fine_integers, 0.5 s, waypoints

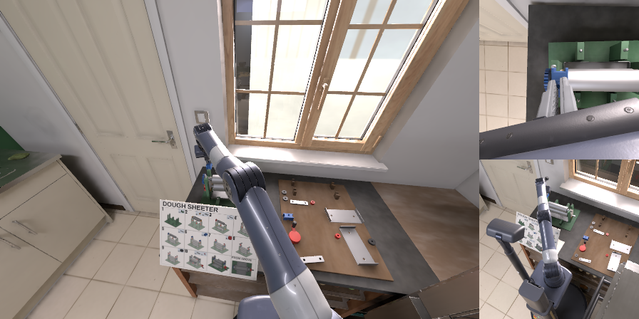R 677 397 266, 32 9 -94, 31 -95 1, 7. Base. Camera 27 164 798, 78 8 -61, 10 -99 0
67678,39712,26553,-30165,-4770,-5134,656,0,0,0

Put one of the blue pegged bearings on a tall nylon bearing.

66696,41419,22753,-30158,-4484,-5326,0,-2,5,2
